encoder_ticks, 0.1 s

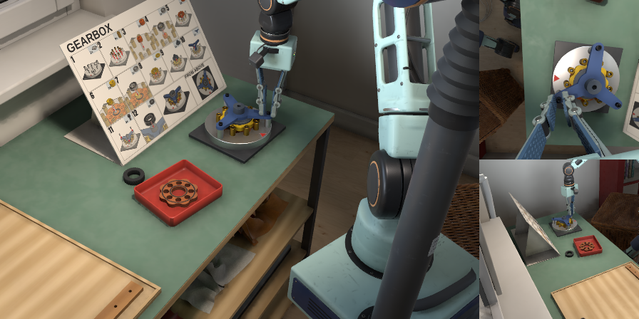R joints 38 38 28 94 -21 53 -129, 531 -161 90, 0 0 -100, 80 60 0, 15. Torso joints 271. Base. Camera -346 660 903, 59 -50 -63, -62 -78 4
2480,2475,2365,3121,1812,2655,578,15,271,0,0,2048

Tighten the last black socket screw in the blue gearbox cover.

2485,2477,2373,3121,1807,2657,548,0,271,0,0,2048
